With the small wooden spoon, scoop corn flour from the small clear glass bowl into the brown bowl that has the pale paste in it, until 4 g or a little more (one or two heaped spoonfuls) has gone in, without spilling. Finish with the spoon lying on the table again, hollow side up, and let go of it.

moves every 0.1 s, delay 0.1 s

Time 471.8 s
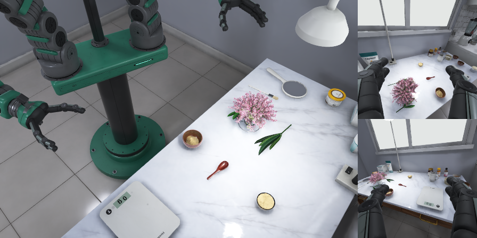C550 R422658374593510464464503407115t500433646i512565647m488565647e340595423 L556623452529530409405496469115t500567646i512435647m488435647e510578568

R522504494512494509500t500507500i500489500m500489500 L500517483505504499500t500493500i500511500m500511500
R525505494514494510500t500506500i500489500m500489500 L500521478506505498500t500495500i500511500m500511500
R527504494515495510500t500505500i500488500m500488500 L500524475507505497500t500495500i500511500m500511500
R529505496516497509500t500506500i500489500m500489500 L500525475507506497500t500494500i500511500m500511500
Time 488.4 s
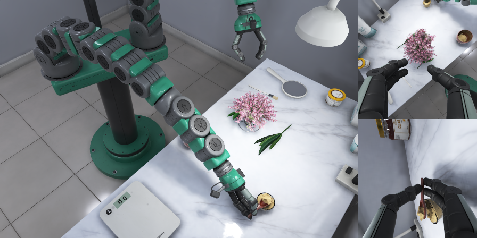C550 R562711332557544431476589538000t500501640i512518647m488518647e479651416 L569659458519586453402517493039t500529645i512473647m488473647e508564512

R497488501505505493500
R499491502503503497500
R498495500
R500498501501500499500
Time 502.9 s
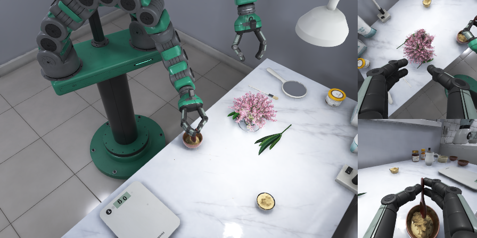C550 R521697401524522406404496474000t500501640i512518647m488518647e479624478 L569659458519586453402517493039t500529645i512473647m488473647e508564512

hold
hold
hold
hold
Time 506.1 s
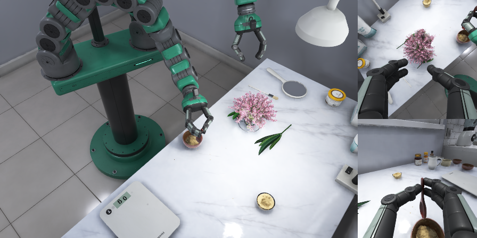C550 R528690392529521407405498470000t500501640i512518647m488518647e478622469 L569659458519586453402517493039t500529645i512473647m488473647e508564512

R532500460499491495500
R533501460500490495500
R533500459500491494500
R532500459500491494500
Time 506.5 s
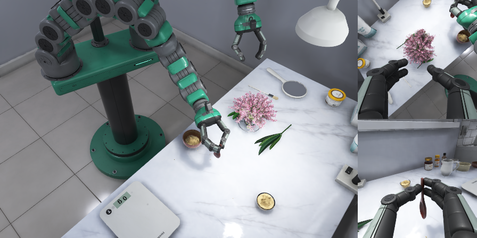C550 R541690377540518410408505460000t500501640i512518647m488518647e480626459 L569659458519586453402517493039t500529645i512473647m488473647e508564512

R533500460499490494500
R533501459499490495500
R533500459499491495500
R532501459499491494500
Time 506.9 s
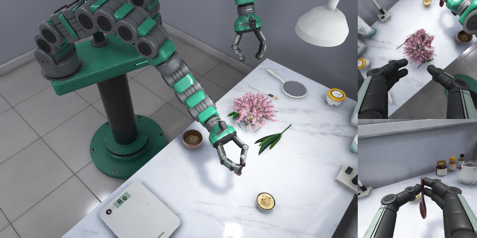C550 R556689360552514416414511449000t500501640i512518647m488518647e482635443 L569659458519586453402517493039t500529645i512473647m488473647e508564512

R530501462500491494500
R523502470500493496500
R516500480499495497500
R509502490
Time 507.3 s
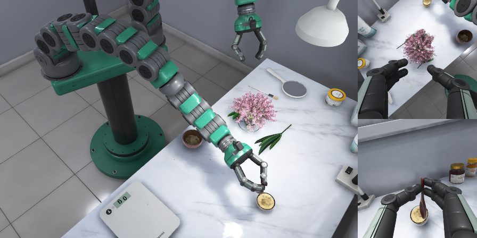C550 R569689344561509422421517440000t500501640i512518647m488518647e483648428 L569659458519586453402517493039t500529645i512473647m488473647e508564512

R503500496500498499500
hold
hold
hold
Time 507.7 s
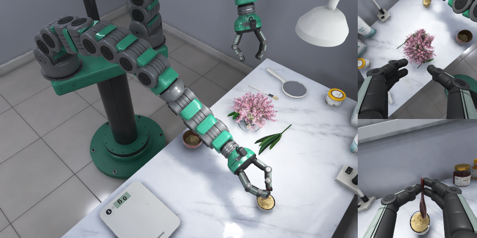C550 R570689342563508423423518439000t500501640i512518647m488518647e483649426 L569659458519586453402517493039t500529645i512473647m488473647e508564512

hold
R501503499
R502506498
R503510497
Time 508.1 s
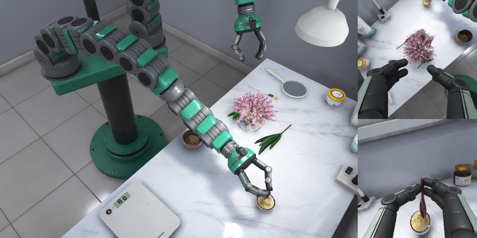C550 R571690342563508423423518438000t500501640i512518647m488518647e483650426 L569659458519586453402517493039t500529645i512473647m488473647e508564512

R504513496
R504516496
R503515497501500499500
R501514497502500499500
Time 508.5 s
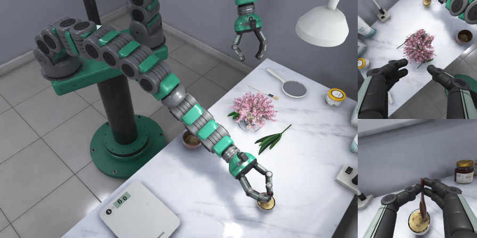C550 R572695340563508423423518439000t500501640i512518647m488518647e484656425 L569659458519586453402517493039t500529645i512473647m488473647e508564512

R500513498503500498500
R500512498505501497500
R499510498507501496500
R499508497510501495500
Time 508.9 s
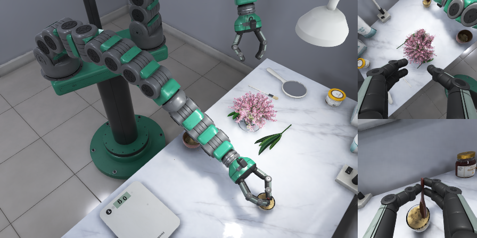C550 R572700340563510423423523440000t500501640i512518647m488518647e484660424 L569659458519586453402517493039t500529645i512473647m488473647e508564512

R498507496513502494500
R498505496514502493500
R497503496514503492500
R497504495514503492500
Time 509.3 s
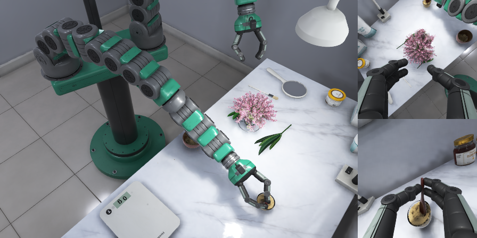C550 R572704338562517424425539447000t500501640i512518647m488518647e484659423 L569659458519586453402517493039t500529645i512473647m488473647e508564512

R497505495514503492500
R496504495514504491500
R496505496514504491500
R495506496514504492500
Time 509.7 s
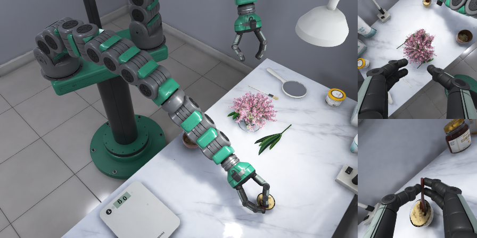C550 R570706336561526425429561463000t500501640i512518647m488518647e483657421 L569659458519586453402517493039t500529645i512473647m488473647e508564512

R494505495514505492500
R495505497513505491500
R494505497513505491500
R494504497513505491500
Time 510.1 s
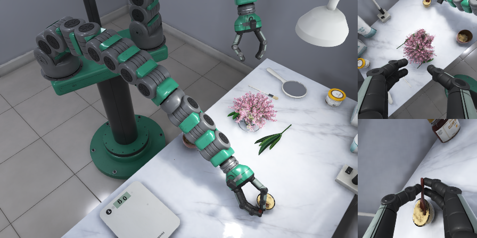C550 R568708334560532427435573479000t500501640i512518647m488518647e483657421 L569659458519586453402517493039t500529645i512473647m488473647e508564512

R494503497512506490500
R494503497512506490500
R494503499512506490500
R494503499511506490500
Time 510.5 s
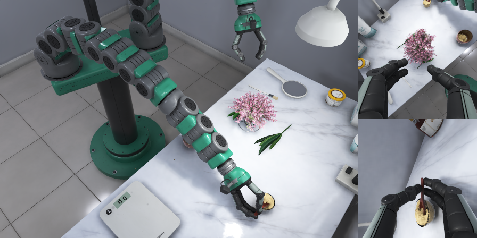C550 R566710333559537428445584499000t500501640i512518647m488518647e482655420 L569659458519586453402517493039t500529645i512473647m488473647e508564512

R495503500511506490500
R494503499511507489500
R494503500511507488500
R494502501511508488500
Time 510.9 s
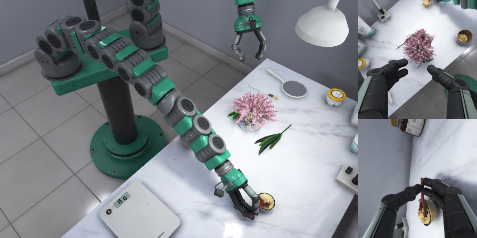C550 R563711333558540429460590518000t500501640i512518647m488518647e481655420 L569659458519586453402517493039t500529645i512473647m488473647e508564512

R494499501511508488500
R496493502510507488500
R497488502508506489500
R499487502506504493500
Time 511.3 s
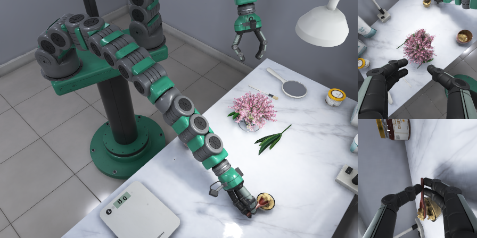C550 R561711333558541430479591536000t500501640i512518647m488518647e480655422 L569659458518586453402517493039t500529645i512473647m488473647e508564512

R499489501503503496500
R500493500501501498500
R500499501 L500500500
hold
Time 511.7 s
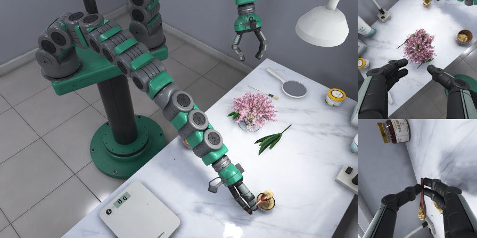C550 R560706334558541429488590542000t500501640i512518647m488518647e479651423 L569659458519586453402517493039t500529645i512473647m488473647e508564512

hold
hold
hold
hold
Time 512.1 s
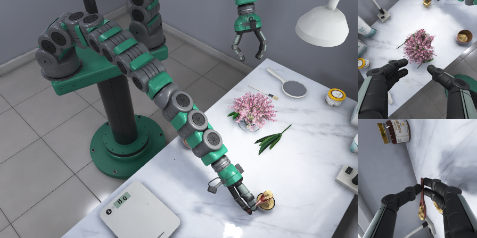C550 R560707334558541429488590542000t500501640i512518647m488518647e479651423 L569659458519586453402517493039t500529645i512473647m488473647e508564512

hold
hold
hold
hold
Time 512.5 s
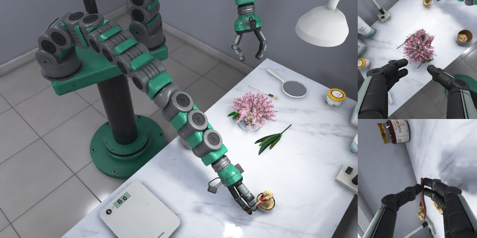C550 R560707334558541429488590542000t500501640i512518647m488518647e479651423 L569659458519586453402517493039t500529645i512473647m488473647e508564512

hold
hold
hold
hold
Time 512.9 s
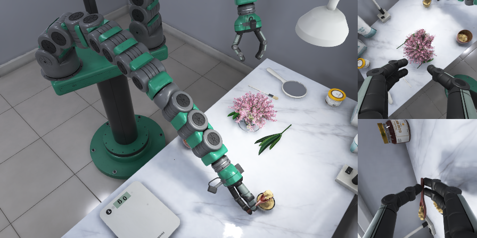C550 R560707334558541429488590542000t500501640i512518647m488518647e479651423 L569659458519586453402517493039t500529645i512473647m488473647e508564512

hold
hold
hold
hold
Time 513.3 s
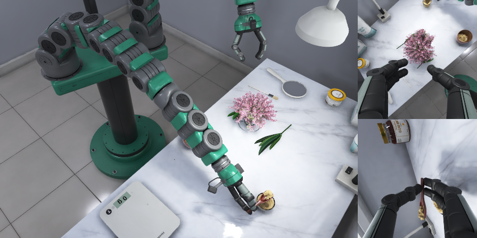C550 R560707334558541429488590542000t500501640i512518647m488518647e479651423 L569659458519586453402517493039t500529645i512473647m488473647e508564512

hold
hold
hold
hold
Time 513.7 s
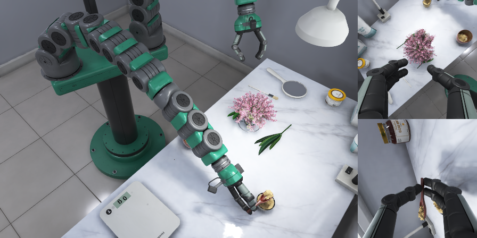C550 R560707334558541430488590542000t500501640i512518647m488518647e479651423 L569659458519586453402517493039t500529645i512473647m488473647e508564512

hold
hold
hold
hold
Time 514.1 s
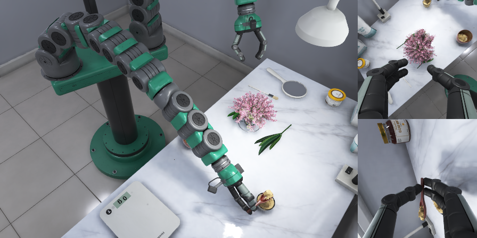C550 R560707334558541429488590542000t500501640i512518647m488518647e479651423 L569659458519586453402517493039t500529645i512473647m488473647e508564512

hold
hold
hold
hold
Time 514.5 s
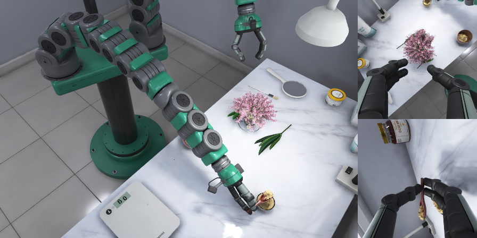C550 R561707334558541430488590542000t500501640i512518647m488518647e479651423 L569659458519586453402517493039t500529645i512473647m488473647e508564512

hold
hold
hold
hold
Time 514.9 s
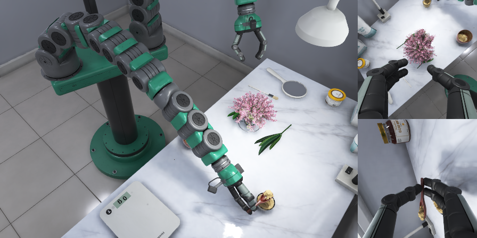C550 R560707334558541429488590542000t500501640i512518647m488518647e479651423 L569659458519586453402517493039t500529645i512473647m488473647e508564512

hold
hold
hold
hold
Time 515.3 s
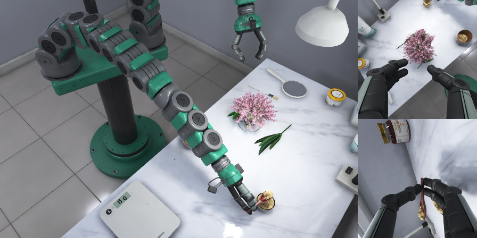C550 R560707334558541430488590542000t500501640i512518647m488518647e479651423 L569659458519586453402517493039t500529645i512473647m488473647e508564512

hold
hold
hold
hold
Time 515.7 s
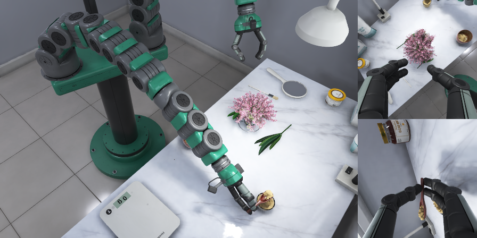C550 R560707334558541430488590542000t500501640i512518647m488518647e479651423 L569659458519586453402517493039t500529645i512473647m488473647e508564512

hold
hold
hold
hold
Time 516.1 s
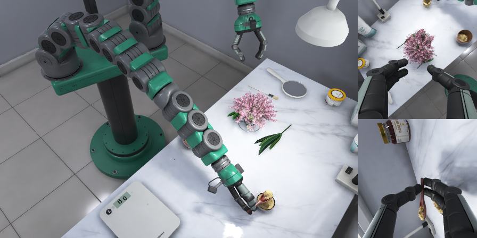C550 R560707334558541430488590542000t500501640i512518647m488518647e479651423 L569659458519586453402517493039t500529645i512473647m488473647e508564512

hold
hold
hold
hold
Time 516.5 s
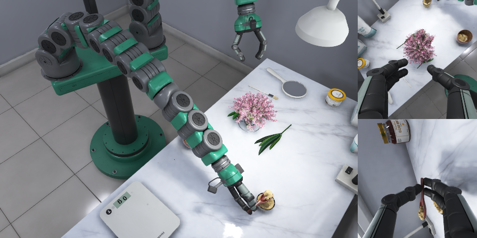C550 R560707334558541429488590542000t500501640i512518647m488518647e479651423 L569659458519586453402517493039t500529645i512473647m488473647e508564512

hold
hold
hold
hold
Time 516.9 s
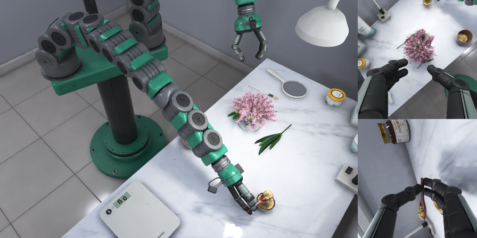C550 R560707334558541430488590542000t500501640i512518647m488518647e479651423 L569659458519586453402517493039t500529645i512473647m488473647e508564512

R498499502
R496499504500501500500
R493498508
R491498511501502500500
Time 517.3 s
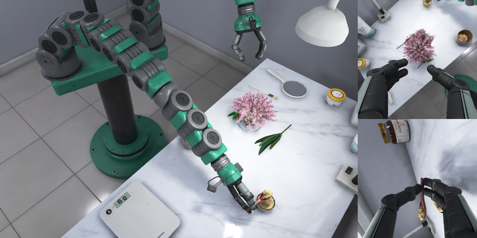C550 R560706335558541429488590542000t500501640i512518647m488518647e479651424 L569659458519586453402517493039t500529645i512473647m488473647e508564512

R488497515501503500500
R484497518501503500500
R481497522500504501500
R480496524500504501500
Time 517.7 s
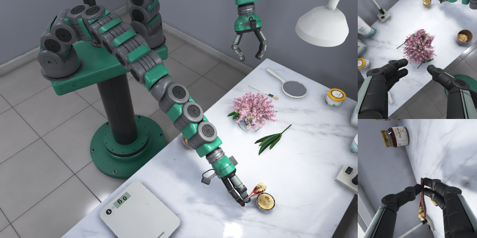C550 R554705341556541428489590543000t500501640i512518647m488518647e476649432 L569659458518586453402517493039t500529645i512473647m488473647e508564512

R483497522501504500500e487491521
R484499517501504500500e489492514
R485502514501504501500e488489506
R486501516500504501500e485481496 L500500500
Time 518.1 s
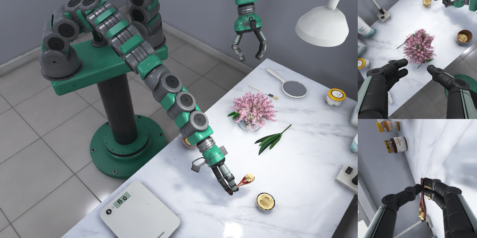C550 R546704349552542426491589544000t500501640i512518647m488518647e470646441 L569659458518586453402517493039t500529645i512473647m488473647e508564512

R484499521500504501500e479476491
R480495526500504500500e474474488
R478497529500505500500e475476487
R476498529500505500500e480478488
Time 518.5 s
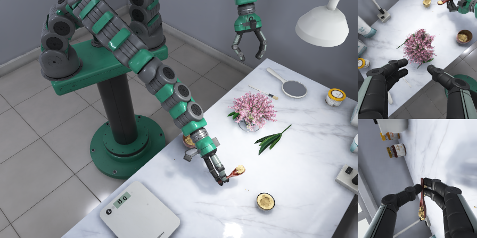C550 R539704358548542423493589545000t500501640i512518647m488518647e462638439 L569659458518586453402517493039t500529645i512473647m488473647e508564512

R475499529500506501500e486480493
R474499529500506501500e491481498
R474500529500506501500e493484503
R473501529501506501500e494488507
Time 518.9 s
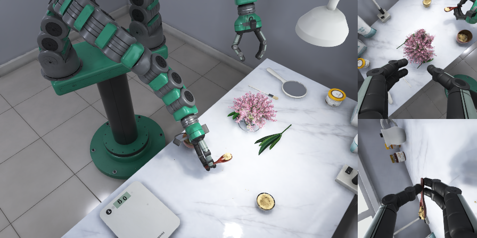C550 R529703371542542419497589545000t500501640i512518647m488518647e455630436 L569659458518586453402517493039t500529645i512473647m488473647e508564512

R474501529501506501500e495489510
R473501528500506501500e495493510
R474501529500506501500
R474501529500507501500
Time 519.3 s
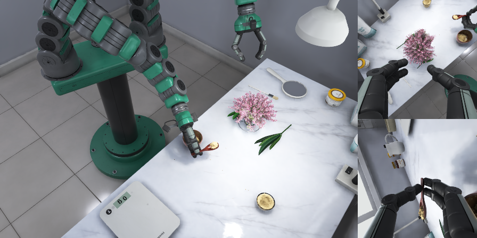C550 R518703384536542417500589545000t500501640i512518647m488518647e452625440 L569659458518586453402517493039t500529645i512473647m488473647e508564512

R475501528500506501500
R477501527500506501500e499497513
R479500523500505501500e505492516
R482501520500505501500e505494514
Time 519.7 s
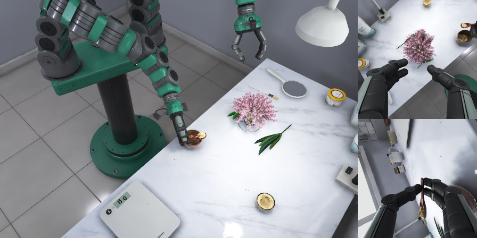C550 R508703396529543414503589545000t500501640i512518647m488518647e449625444 L569659458518586453402517493039t500529645i512473647m488473647e508564512

R484501516500504501500
R488501513500503501500
R491501509499503501500
R493500505
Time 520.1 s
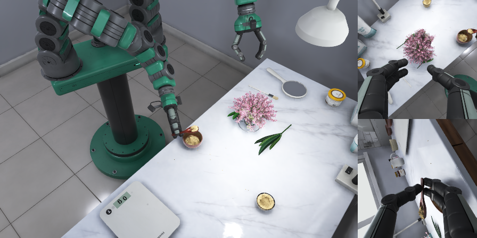C550 R501703404525543413505589545000t500501640i512518647m488518647e449623448 L569659458518586453402517493039t500529645i512473647m488473647e508564512

R496500503
hold
hold
hold
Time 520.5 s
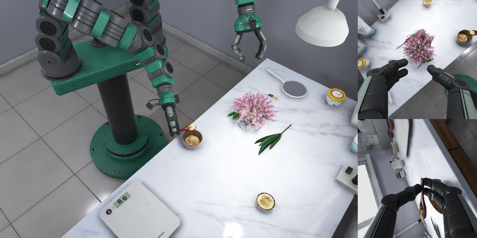C550 R499704405523542412505589544000t500501640i512518647m488518647e449624449 L569659458519586453402517493039t500529645i512473647m488473647e508564512

hold
hold
hold
R500500499500500502500
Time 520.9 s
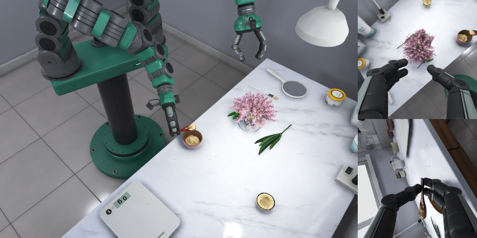C550 R499704405523542412505589544000t500501640i512518647m488518647e449624449 L569659458519586453402517493039t500529645i512473647m488473647e508564512

R500500498499498504500
R501499498498496507500
R501499497498495510500
R501499496497494513500
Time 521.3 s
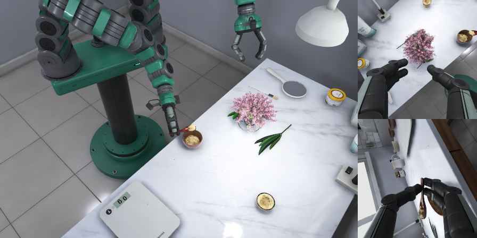C550 R500703405523542412498590543000t500501640i512518647m488518647e450623449 L569659458519586453402517493039t500529645i512473647m488473647e508564512

R502499495496493515500
R503499495495492516500
R504500496495492516500e513492510
R504501497496493516500
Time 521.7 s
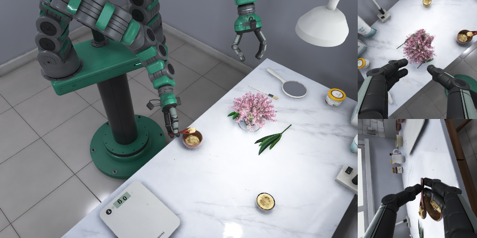C550 R501703403523542412475590536000t500501640i512518647m488518647e453621451 L569659458519586453402517493039t500529645i512473647m488473647e508564512

R505501497495493516500
R505501498495492516500
R505502499495492515500
R505501499495493514500
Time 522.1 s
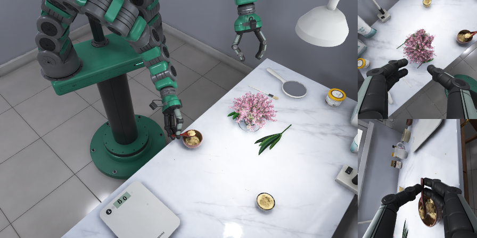C550 R502704402523541412451583526000t500501640i512518647m488518647e458619456 L569659458519586453402517493039t500529645i512473647m488473647e508564512

R505500499495494513500
R506499499495495513500
R506498500495495512500
R506498500495495512500
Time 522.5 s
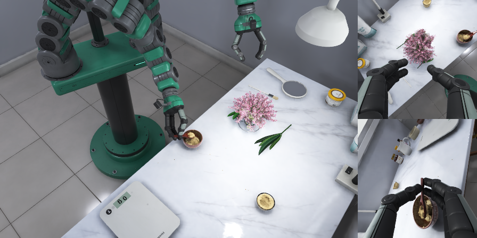C550 R505704401523539411433573515000t500501640i512518647m488518647e462619460 L569659458519586453402517493039t500529645i512473647m488473647e508564512

R506498500495495511500
R506497500495495511500
R506496501496495510500
R506497501496496510500
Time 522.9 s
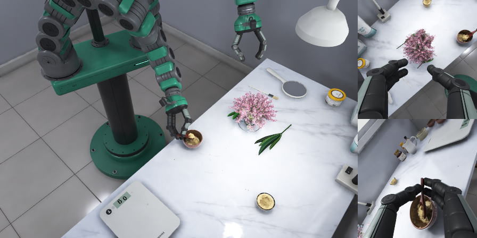C550 R507703401523536410421561504000t500501640i512518647m488518647e466619464 L569659458519586453402517493039t500529645i512473647m488473647e508564512

R506497501495496510500
R506497502495496510500
R506497502496496509500
R506496502496496509500
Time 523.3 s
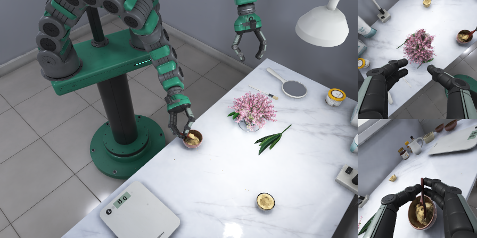C550 R510701402524533409413549495000t500501640i512518647m488518647e469619467 L569659458519586453402517493039t500529645i512473647m488473647e508564512

R505496502495496510500
R505497502494497511500
R506497503494497511500
R506497503494496511500
